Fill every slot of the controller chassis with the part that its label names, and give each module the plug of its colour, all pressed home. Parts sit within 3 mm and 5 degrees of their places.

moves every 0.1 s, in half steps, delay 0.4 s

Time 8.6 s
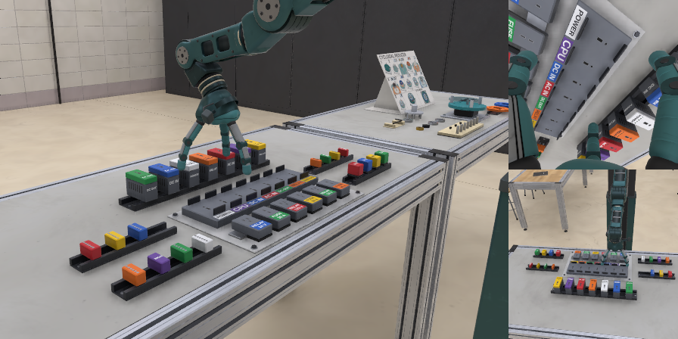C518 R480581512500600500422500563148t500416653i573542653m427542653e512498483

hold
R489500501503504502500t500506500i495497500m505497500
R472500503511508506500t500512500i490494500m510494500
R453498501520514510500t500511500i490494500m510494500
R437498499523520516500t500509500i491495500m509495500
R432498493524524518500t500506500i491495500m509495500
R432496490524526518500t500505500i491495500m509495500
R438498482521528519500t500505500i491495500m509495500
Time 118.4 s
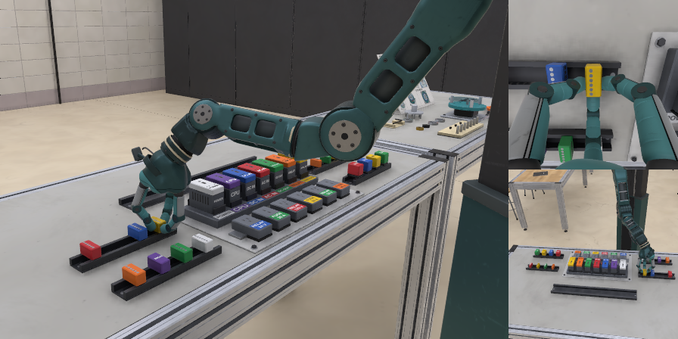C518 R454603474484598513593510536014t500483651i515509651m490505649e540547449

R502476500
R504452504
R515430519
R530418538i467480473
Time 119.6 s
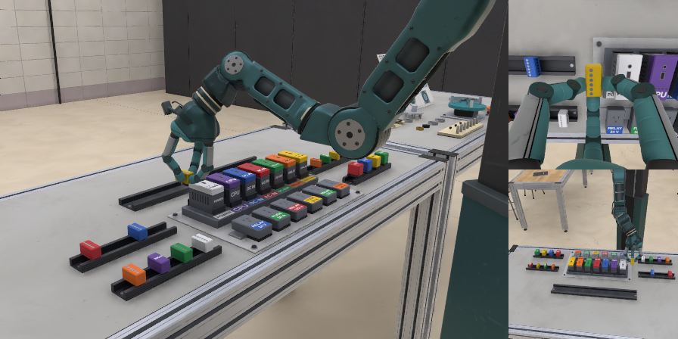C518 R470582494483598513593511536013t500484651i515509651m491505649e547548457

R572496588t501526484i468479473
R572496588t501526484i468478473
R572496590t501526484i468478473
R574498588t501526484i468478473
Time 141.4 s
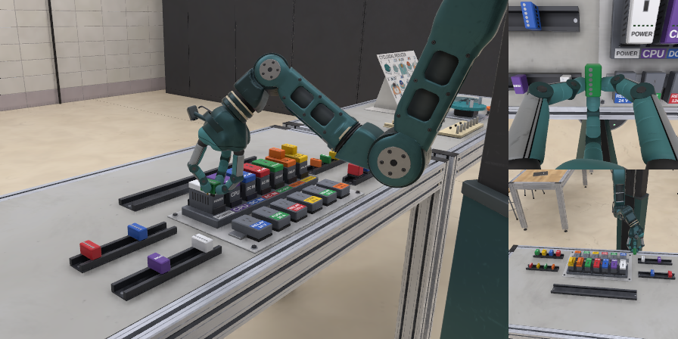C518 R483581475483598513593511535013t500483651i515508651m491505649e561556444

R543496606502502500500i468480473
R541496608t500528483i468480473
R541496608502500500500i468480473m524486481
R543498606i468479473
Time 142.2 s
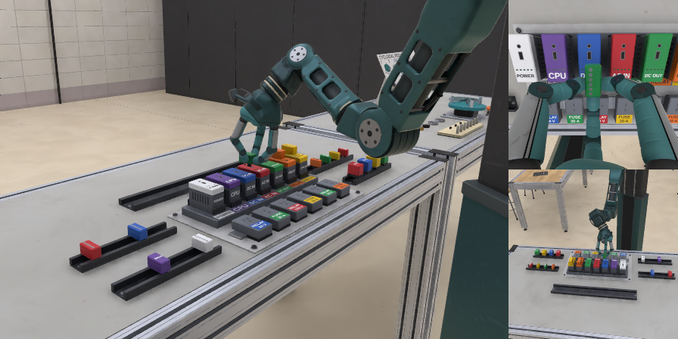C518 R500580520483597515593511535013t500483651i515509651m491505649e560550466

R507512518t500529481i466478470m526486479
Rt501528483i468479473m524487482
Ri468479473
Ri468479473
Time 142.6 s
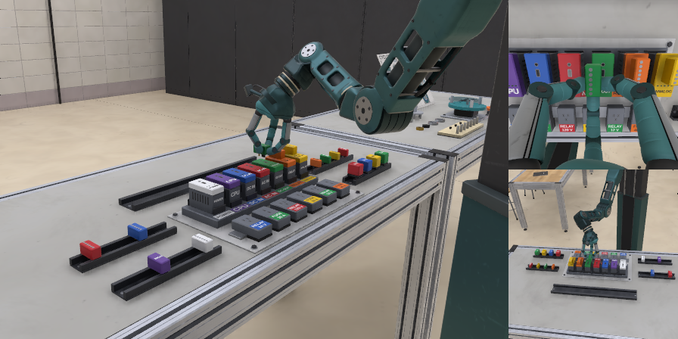C518 R509581541482597514593512535013t500483651i515508651m491505649e561542480

R500502500i468479473
R500508502502500502500i468479473
R502514500i468479473
R502516500t501528483i468479473m523487483
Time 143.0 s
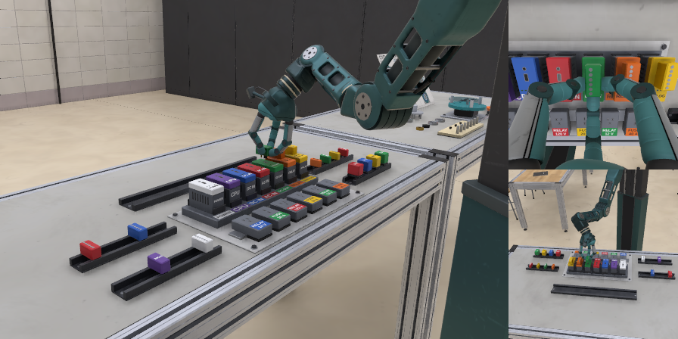C518 R509582542483597515593511535013t500483651i515509651m491505649e561542480

R500514500t501528483i468479473
R498514502496500496500t501528483i468478473
R498514502492500492500t501528483i468478473
R498512502t501531479i464477467m527485478
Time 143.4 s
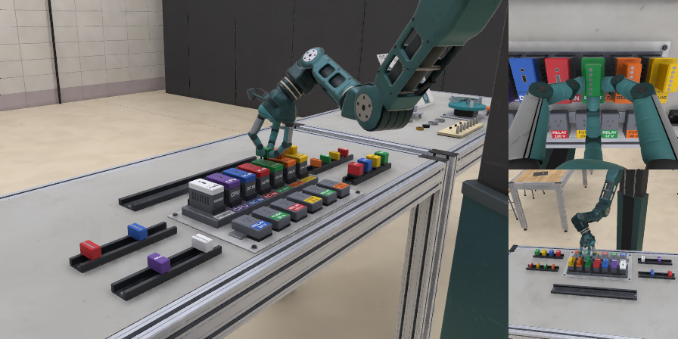C518 R509584542482597516593512535013t500483651i515509651m491505649e562543480

Rt501534476i461475462m531483473
Rt501537472i459474456m534481468
Rt501537473i459474456
R498514502496500498500t501537473i459474456
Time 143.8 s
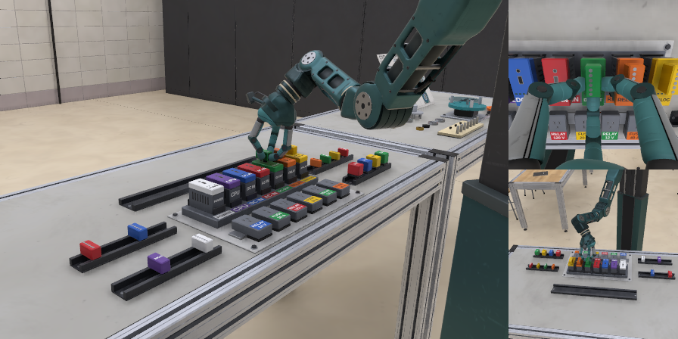C518 R509586542484598514593510535013t500483651i515509651m491505649e561541481

R498520504492500494500t501536473i459474456
R496526506491500490500t501536473i459474456m533481469
R496532506493500490500t501536473i459474457
R496534506t500536474i458476459m536479462
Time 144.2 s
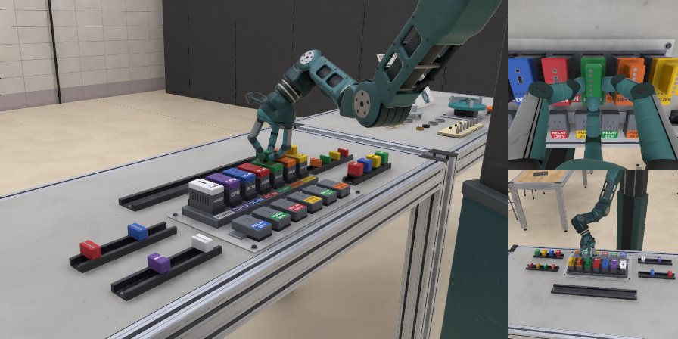C518 R509586542484598513593510535013t500483651i515508651m491505649e560541482

R496534506
hold
hold
R498516504496500496500t500520489i475486483m521488484
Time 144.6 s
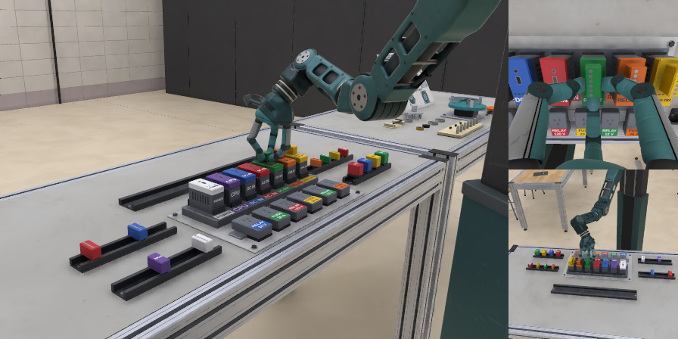C518 R509587542488599510593508535013t500483650i515508650m491505649e558538484

R498508504t500499500i499500500m501500500
R498504502i501500500m499500500
R498502502t500499500m499500500
R500500500t500499500i501501500m499500500
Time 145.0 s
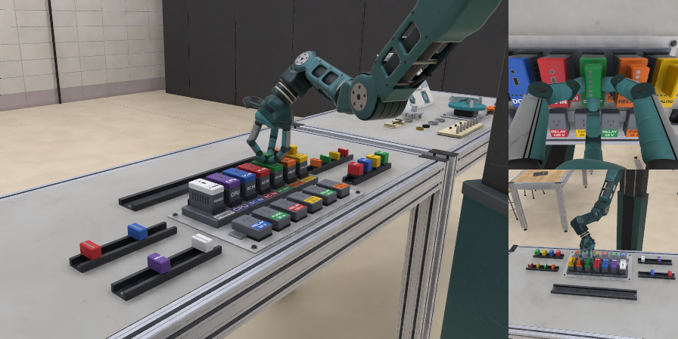C518 R509588542489599510593507535012t500483650i515508650m491505649e559538484

R500498500t500498500i501501500m499501500
R500496500t500492500i507504500m489506501
R498494502t500490501i508505501m488507502
R500490500t500493501i506503501
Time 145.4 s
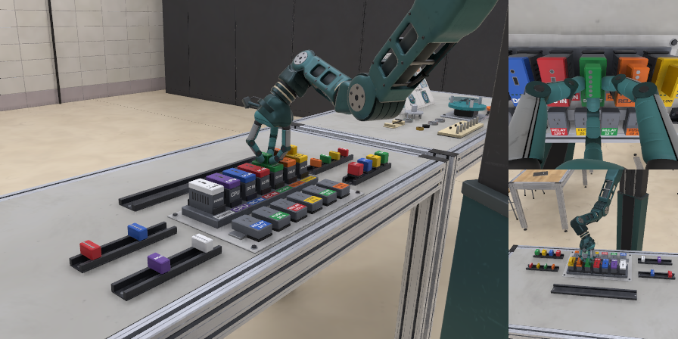C518 R509588542490599508594506535017t500480651i516510651m489506650e558538484

R500486498t500498501m494503502
R500470494
R493456488
R472460465
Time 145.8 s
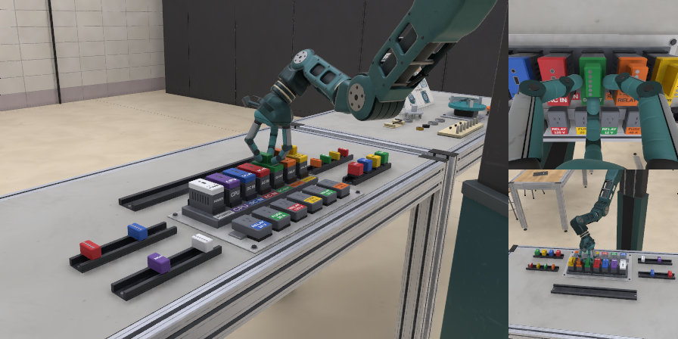C518 R509587543490599508594506535033t500473651i522513651m481511651e558538484

R449474439500500502500t500502500i498499500m503499500
R434488421t500504500i497498500m503498500
R428494414t500501500i499500500m502499499
R426500410502500500500t500509497i488493496m512493495
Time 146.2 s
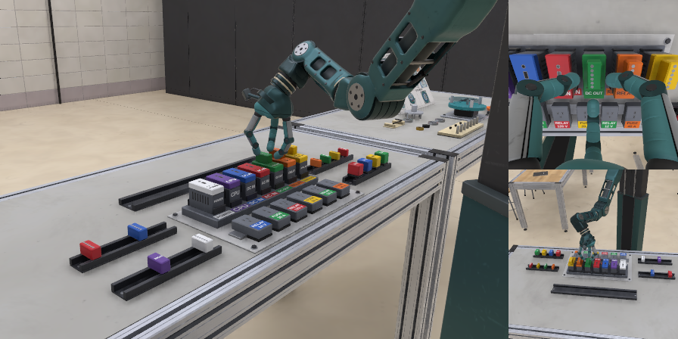C518 R509581541490599508594506535040t500471652i524514652m476514653e558538484

R426500412502500502500t500502500i499499500m501500500
R428502410t500506498i493496497m507496497
R428500412502500502500t500498502i504502502m495503502
R428500410i504502502
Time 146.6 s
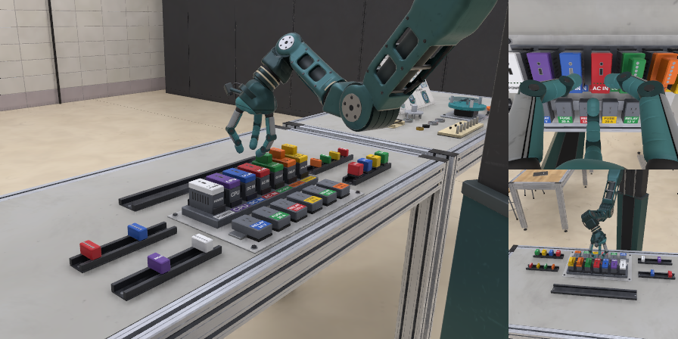C518 R496577527490599508594507535035t500474652i522513652m478513652e553542476

R426498410502500504500
R426500412t500499500
R426502412
R426500412502500502500
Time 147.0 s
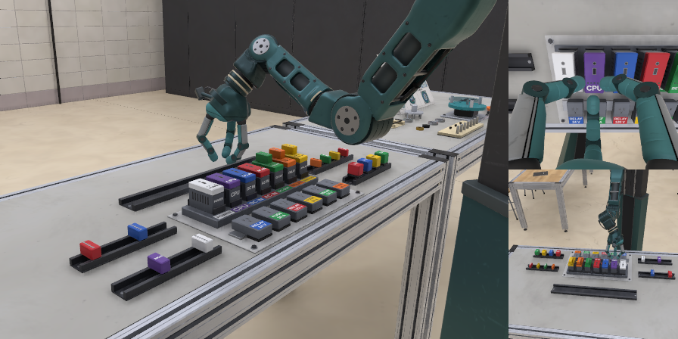C518 R481577508489599510593507535023t500479651i517510650m484509650e548545465

R428500410
R428500410502500504500
R426500410
R426504412
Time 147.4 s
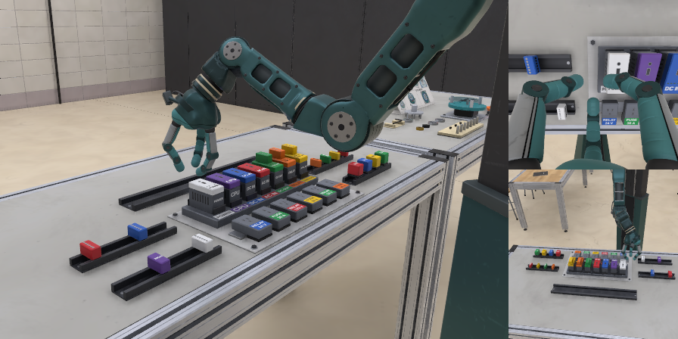C518 R466577490488599511593508535031t500476652i521512652m479512652e542545457

R428508412
R430522414502500502500
R432534419
R443556431
